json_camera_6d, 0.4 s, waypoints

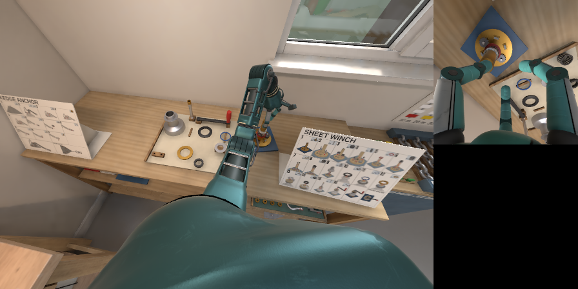R 226 -117 686, 4 59 80, -94 29 -16, 51, tips 0 -34 153, 29 17 153, -29 17 152. Base. Camera 704, 0 -56 -83
{"arm": {"position": [0.226, -0.117, 0.686], "rotation": [0.332, 0.750, -0.573, -0.942, 0.291, -0.165], "gripper": 0.051, "thumb": [0.000, -0.034, 0.153], "index": [0.029, 0.017, 0.153], "middle": [-0.029, 0.017, 0.152]}, "base": [0.000, 0.000, 0.000]}

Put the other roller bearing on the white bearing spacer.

{"arm": {"position": [0.123, -0.012, 0.689], "rotation": [0.592, 0.639, -0.490, -0.805, 0.499, -0.322], "gripper": 0.052, "thumb": [0.000, -0.034, 0.153], "index": [0.030, 0.017, 0.153], "middle": [-0.029, 0.017, 0.152]}, "base": [0.000, 0.000, 0.000]}
